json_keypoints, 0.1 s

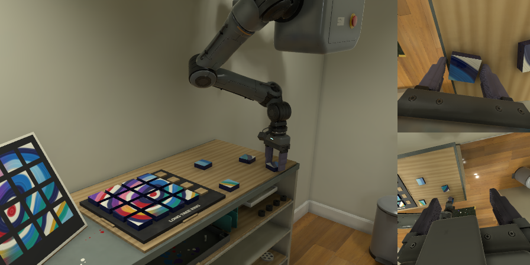R 407 -157 508, 0 0 -100, 0 -100 0, 94. L 108 12 28, 0 0 -100, 95 -33 0, 64. Base. Camera -545 1195 577, 63 -71 -31, -75 -66 1
{"right": {"points": [406.8, -157.0, 628.2, 406.7, -100.0, 508.2, 406.7, -214.0, 508.3]}, "left": {"points": [108.3, 11.9, 148.2, 147.8, -1.7, 28.1, 68.3, 25.7, 28.4]}, "base": [0.0, 0.0, 0.000]}

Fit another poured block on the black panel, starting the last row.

{"right": {"points": [406.8, -156.9, 628.3, 406.8, -100.0, 508.2, 406.7, -214.0, 508.3]}, "left": {"points": [107.8, 11.9, 148.2, 135.9, 2.1, 28.1, 79.0, 21.7, 28.3]}, "base": [0.0, 0.1, 0.000]}
